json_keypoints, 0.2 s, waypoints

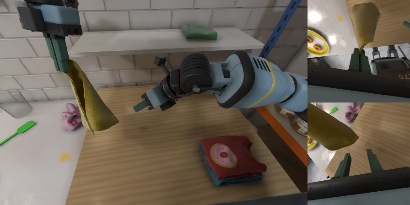R 468 -2 1069, 30 61 -73, 70 -66 -27, 40. L 467 183 1227, -21 12 -97, -43 -90 -2, 3. Base. Head -6 45. Camera 152 -8 1393, 71 -7 -70, -10 -99 0
{"right": {"points": [432.7, -75.5, 1157.2, 447.2, 17.9, 1077.3, 489.3, -21.8, 1061.2]}, "left": {"points": [491.7, 167.8, 1343.5, 462.0, 172.5, 1226.8, 471.8, 193.0, 1227.3]}, "base": [0.0, 0.0, 0.000], "head": [-0.101, 0.779]}

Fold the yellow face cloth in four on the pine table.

{"right": {"points": [430.7, -75.0, 1147.8, 444.6, 20.8, 1070.7, 489.5, -16.4, 1056.1]}, "left": {"points": [489.6, 177.4, 1344.5, 464.1, 172.8, 1226.9, 466.8, 192.6, 1227.3]}, "base": [-0.7, 0.0, 0.000]}
